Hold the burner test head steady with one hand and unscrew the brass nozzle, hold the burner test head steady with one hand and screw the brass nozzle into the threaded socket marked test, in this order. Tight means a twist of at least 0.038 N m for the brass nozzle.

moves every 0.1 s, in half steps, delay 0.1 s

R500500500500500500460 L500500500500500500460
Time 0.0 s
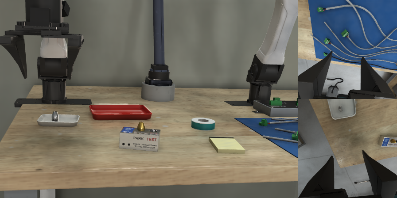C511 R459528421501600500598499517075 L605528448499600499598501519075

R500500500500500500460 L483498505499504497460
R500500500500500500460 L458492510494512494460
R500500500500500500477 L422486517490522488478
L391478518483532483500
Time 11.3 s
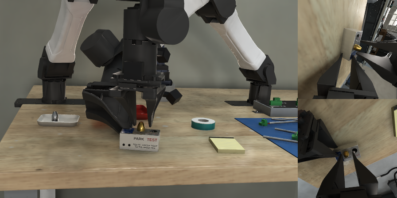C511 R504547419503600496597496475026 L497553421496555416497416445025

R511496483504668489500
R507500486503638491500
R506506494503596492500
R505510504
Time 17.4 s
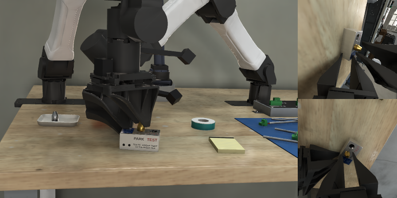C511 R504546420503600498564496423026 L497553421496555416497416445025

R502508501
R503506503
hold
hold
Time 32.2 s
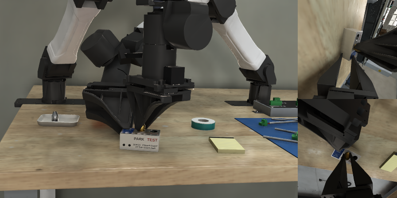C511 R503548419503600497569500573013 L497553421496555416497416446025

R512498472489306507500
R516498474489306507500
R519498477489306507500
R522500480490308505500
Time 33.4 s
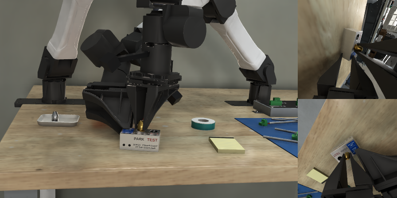C511 R504548418501600497409502542013 L497553421496555416497416446025

R501498498500504500500
R496494505503542499500
R493490512504588499500
R488490521507632498500
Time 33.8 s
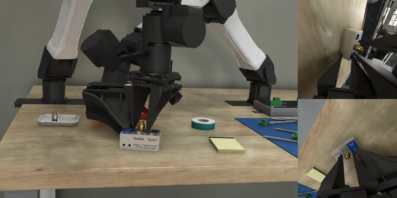C511 R504548418501600497409503542026 L497553421496554416497416446025

R482494527511662500500
R484496533511678500500
R490498535511686500500
R497500533511690500500
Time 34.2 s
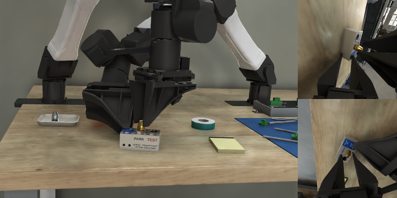C511 R504546418502600497448504586026 L497553421496554416497416446025

R501502526509692499500
R505502521510692497500
R512502515508692496500
R516502508506692494500
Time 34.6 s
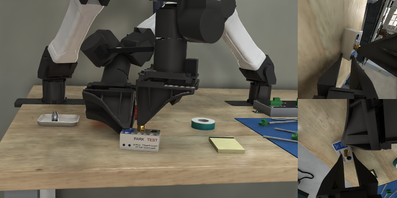C511 R504546419503600498529501596026 L497553421496554416497416446025

R520502503507692492500
R520500497506692489500
R522498493506692489500
R520494486504694489500
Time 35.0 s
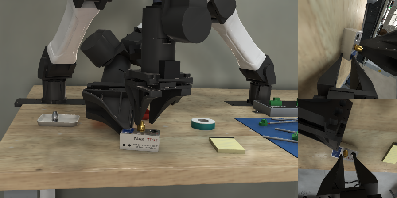C511 R504546419503600497587498549026 L497553421496554416497416446025

R519492481504694489500
R516494480505696487500
R514494479507692488500
R511496481504672489500
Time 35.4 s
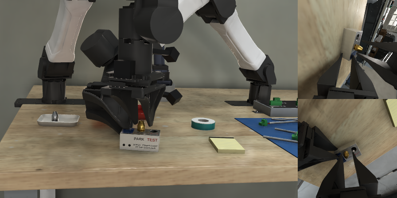C511 R504546419503600497590496456026 L497553421496554416497416446025

R508500484503644491500
R506506494502602494500
R503510503
R503508503501534496500
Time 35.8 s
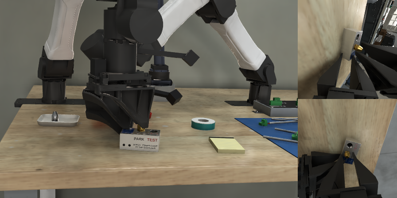C511 R503546419504600498544496411026 L497553421496554416497416446025

hold
hold
hold
R504500501501504498484
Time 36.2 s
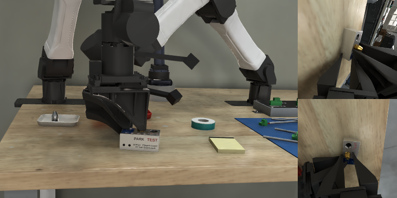C511 R503548420504600498527496404026 L497553421496554416497416446025

hold
hold
R501498503
R501498504500494500500
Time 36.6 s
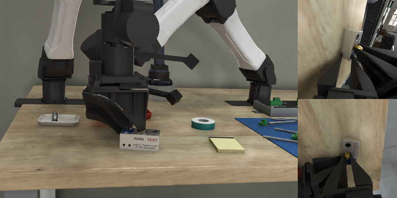C511 R504548420504600497525496403013 L497553421496554416497416446025

R497500509501456503497
R491502514501410504497
R486502516502366507506
R481500519500338506500
R479500516500322506500
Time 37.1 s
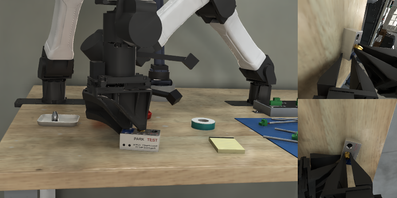C511 R503548419503600498549496413013 L497553421496554416497416446025

R477500511500314506500
R479498505500310506500
R481498500499308508500
R483500494497308508500
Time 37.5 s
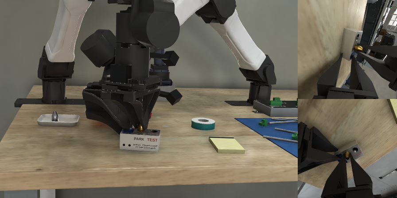C511 R503548419503600497593496463013 L497553421496554416497416446025

R488500487497308508500
R492500480494308506500
R498498476492308505500
R505498474490306505500
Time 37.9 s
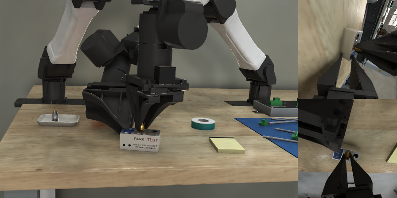C511 R503548419502600497583499555013 L497553421496554416497416446025

R509498474490306505500
R514498473489306507500
R518498474489306507500
R520498475490304505500
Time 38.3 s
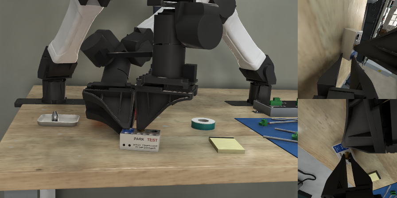C511 R504548418502600498512502599013 L497553421496554416497416446025

R521498478490308505500
R521498484490326503500
R517500487492354504500
R509500493495396502500
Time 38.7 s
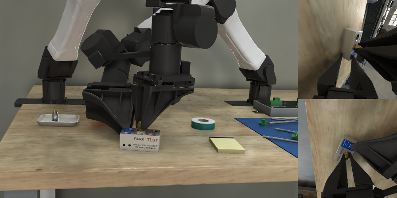C511 R504548418501600498434502575013 L497553421496554416497416446025

R502502494
R499502496
hold
hold
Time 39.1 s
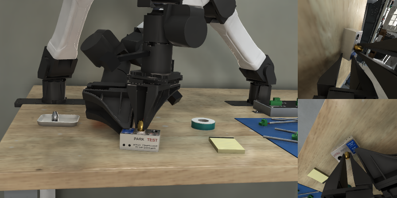C511 R504548419501600498410502544013 L497553421496554416497416446025

R501500496498496499513
R501496496500504500500
R497492503503544499500
R494488511506590500500
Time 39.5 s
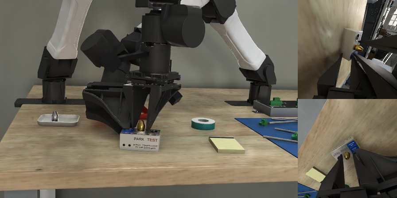C511 R504548418501600497408502539026 L497553421496554416497416446025

R486492521508636501500
R482494527511664500500
R483498534511680500500
R487500536511686500500
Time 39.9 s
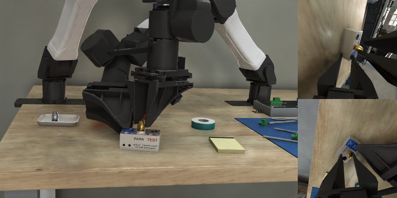C511 R505546417502600497433504574026 L497553421496554416497416446025

R497502533511690500500
R501502528510692497500
R507502522510692497500
R511502517508692496500
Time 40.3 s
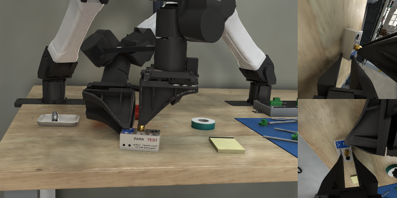C511 R504546419502600498499502600026 L497553421496554416497416446025

R518502509506692494500
R518502502507692492500
R520500497506692489500
R522500491506692489500
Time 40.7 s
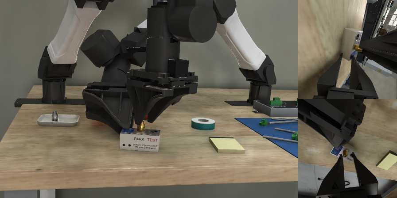C511 R504546419503600497582499558026 L497553421496554416497416446025

R522496487504692489500
R521492482504694489500
R516494478504696489500
R514494478504692489500
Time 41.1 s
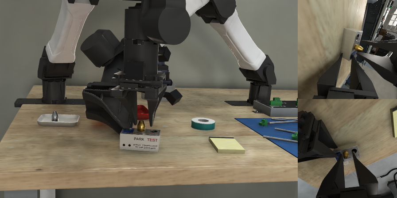C511 R504546419503600497597496476026 L497553421496554416497416446025

R509498480504670489500
R507500486503640491500
R505506493503596492500
R504510501502560494500
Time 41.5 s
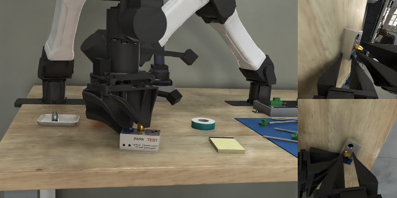C511 R504546419503600498550496414026 L497553421496554416497416446025

R503508503
hold
hold
hold
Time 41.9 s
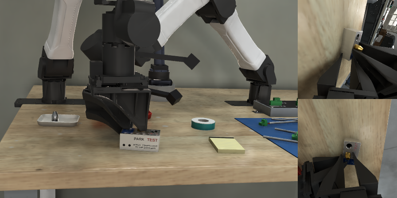C511 R503548420504600498529497404026 L497553421496554416497416446025

R503498499500504500484
hold
R500498500500502500500
R500498500
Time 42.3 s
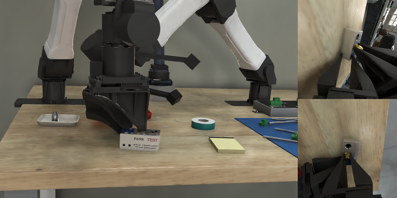C511 R504548420505600497527496404014 L497553421496554416497416446025

R497498503502478501500
R492502510501434504497
R488502515500386506497
R483502517500350506506
R479500516500328506500
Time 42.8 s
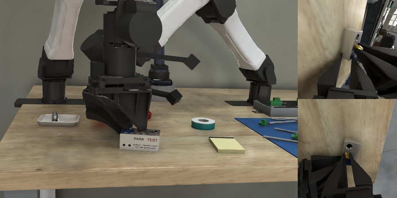C511 R504548419504600498537497407014 L497553421496554416497416446025

R474500512500318506500
R475500506497312508500
R477500500497310508500
R479500494497308508500
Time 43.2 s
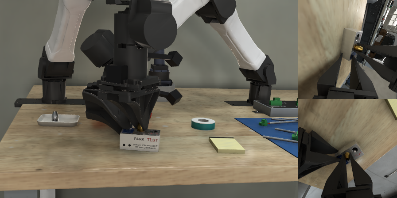C511 R503548420503600498589496455013 L497553421496554416497416446025

R483500488497308508500
R487500483495308507500
R494500476491308507500
R501500475489308507500
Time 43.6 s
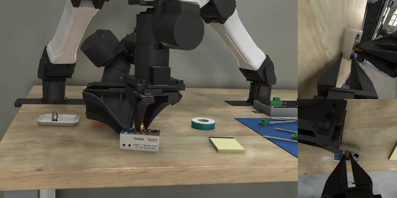C511 R503548419503600498588499548013 L497553421496554416497416446025

R506500472489308507500
R510500472489306507500
R515498471489306507500
R518498473490306505500
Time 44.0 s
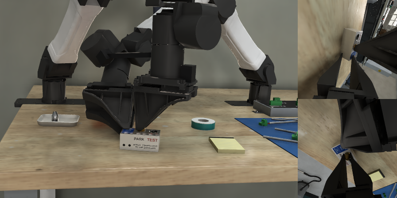C511 R503548418502600497521502598013 L497553421496554416497416446025

R523498477490304505500
R522498480490318505500
R519500483492344504500
R513500488493380502500
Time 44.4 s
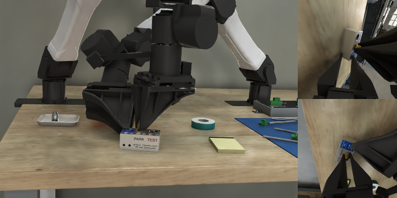C511 R504548418502600498440503580013 L497553421496554416497416446025

R505500493495422502500
R501500496
hold
hold
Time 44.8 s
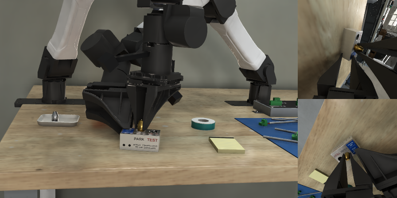C511 R504548418501600497410502544013 L497553421496554416497416446025

R501498496498492499513
R501496498500502500500
R496492505503542499500
R493488514504588499500
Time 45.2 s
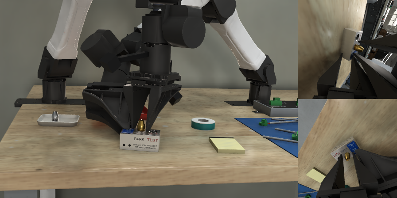C511 R504548418501600497409502540026 L497553421496554416497416446025

R487490523509632499500
R483492530511662500500
R486496533511680500500
R490498533511688500500
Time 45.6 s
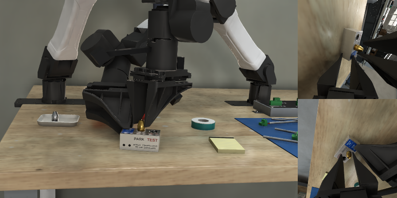C511 R504546418502600497433504574026 L497553421496554416497416446025

R497500531511690500500
R501500526510692497500
R505502521510692497500
R509502516508692495500
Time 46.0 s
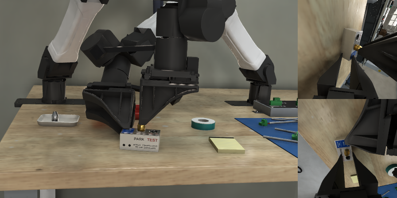C511 R504545419503600497509502600026 L497553421496554416497416446025

R516502510509692493500
R518502502507692492500
R522500497506694489500
R522500491506694489500
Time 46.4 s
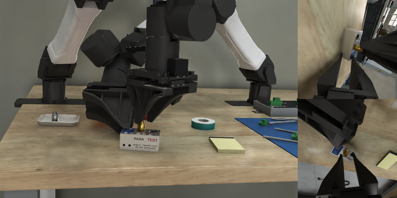C511 R504545419504600497575499567026 L497553421496554416497416446025

R520496486506694489500
R520492480504694489500
R518494479505694487500
R514496479505692487500
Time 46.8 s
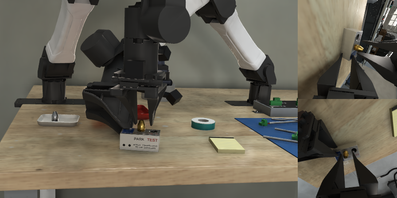C511 R504546419503600497597496476026 L497553421496554416497416446025

R509498482504674489500
R506502483503648491500
R505506491503608492500
R504510501502568494500
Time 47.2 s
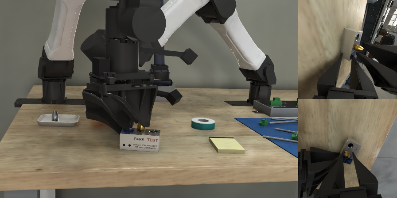C511 R503546419504600498549496413026 L497553421496554416497416446025

R503506503
R504502499
hold
hold
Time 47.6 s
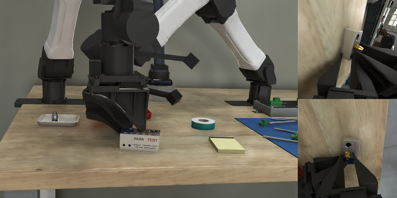C511 R503548420504600497524496403026 L497553421496554416497416446025

R503498499501504498497
hold
R503496499500502500497
hold
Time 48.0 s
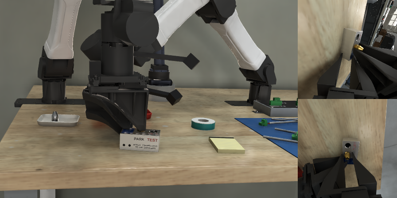C511 R503548419505600497523496403023 L497553421496554416497416446025

R502496501500502500497
hold
R499500502502502501497
hold
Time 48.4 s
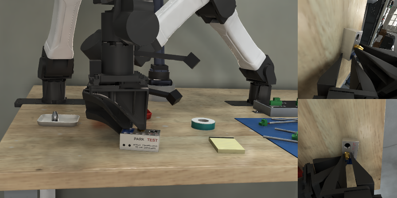C511 R504547419505600497522496403017 L497553421496554416497416446025

R500500500500502500497
hold
R499500502500494500497
R494502506501456503500
R490504511502410507500
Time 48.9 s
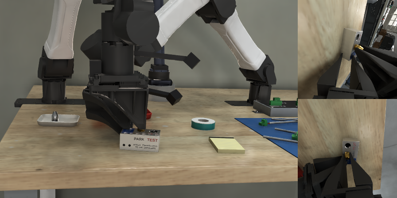C511 R504548419505600497523496403014 L497553421496554416497416446025

R486504516502366507500
R481504517500338506500
R478502513500322506500
R475502510500314506500
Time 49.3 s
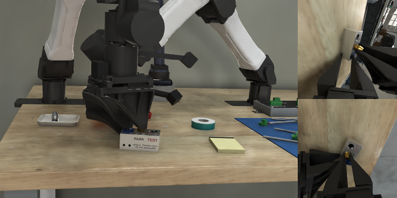C511 R503548419503600498561497421014 L497553421496554416497416446025

R477502505497310508500
R479502499497308508500
R481502493497308508500
R486500486495308507500
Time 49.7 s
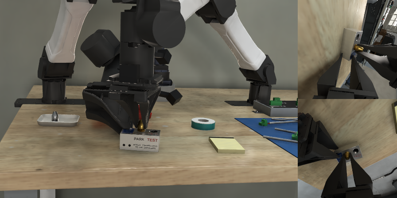C511 R503548419503600498598497481014 L497553421496554416497416446025

R492500480494308506500
R498500476492306505500
R505500474489306507500
R510500472489306507500
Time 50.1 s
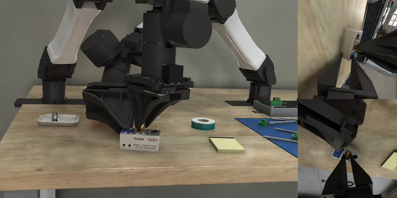C511 R503548419503600498572500570014 L497553421496554416497416446025

R515500471489306507500
R518500473490306505500
R521500476490306505500
R524500481490308503500
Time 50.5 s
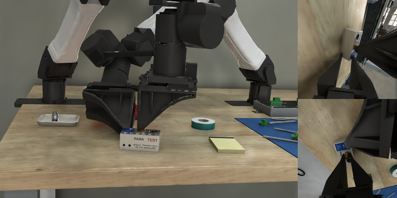C511 R504548418502600498504502600014 L497553421496554416497416446025

R523500485490326503500
R519500490493350502500
R510500495495392502500
R503498499497430501500
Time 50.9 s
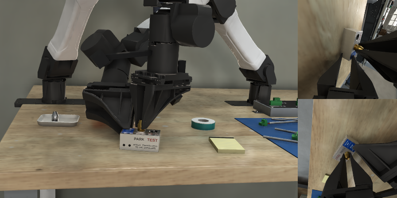C511 R504547418501600497429503571014 L497553421496554416497416446025

R500486500
R500474500
R500472500
hold
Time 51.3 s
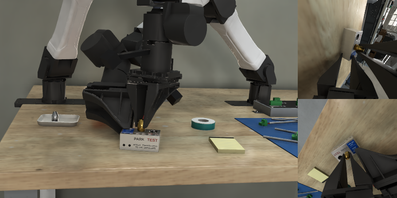C511 R504547418501600497409502542014 L497553421496554416497416446025

hold
R499494504502498501500
hold
R504494501
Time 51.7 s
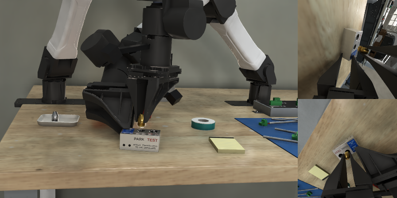C511 R504544418501600496408503540014 L497553421496554416497416446025

R512496502503498499500
R523496502
R528502504505498498500
R530506505
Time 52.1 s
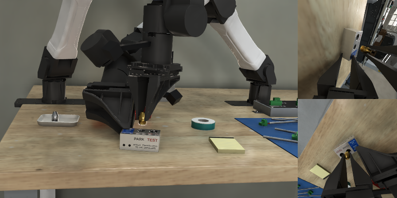C511 R505543418502600496408503539014 L497553421496554416497416446025

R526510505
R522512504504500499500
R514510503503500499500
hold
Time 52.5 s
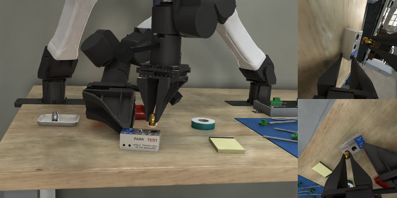C511 R510544418503600497407503537014 L497553421496554416497416446025

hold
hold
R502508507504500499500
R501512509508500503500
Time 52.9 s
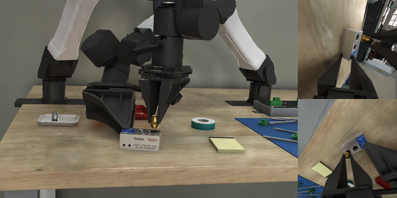C511 R510545418503600498407503537014 L497553421496554416497416446025

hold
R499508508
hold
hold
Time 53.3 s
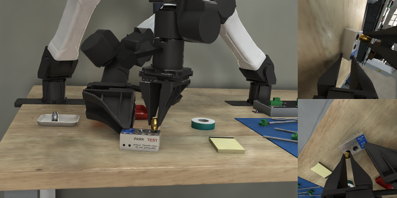C511 R511546418502600499407502537014 L497553421496554416497416446025

R498504506
R497504503503500503500
R497508503
R497510503
R499514502
